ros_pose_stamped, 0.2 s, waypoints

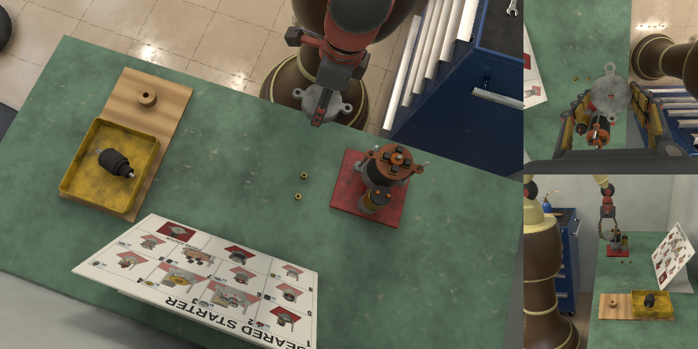R 498 -27 1061, 1 0 -100, -100 9 -1, 78. Base. Camera 871 -75 1741, -27 -5 -96, -23 97 1
pose: {position: {x: 0.4981, y: -0.0265, z: 1.0609}, orientation: {x: -0.675, y: 0.738, z: -0.005, w: 0.002}}
gripper: {position: 0.0780}
base: {forward: 0.0000, left: 0.0000, turn_left: 0.000}

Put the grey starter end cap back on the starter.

pose: {position: {x: 0.5133, y: 0.0152, z: 1.0838}, orientation: {x: -0.676, y: 0.737, z: -0.002, w: 0.000}}
gripper: {position: 0.0599}
base: {forward: 0.0002, left: 0.0000, turn_left: 0.000}
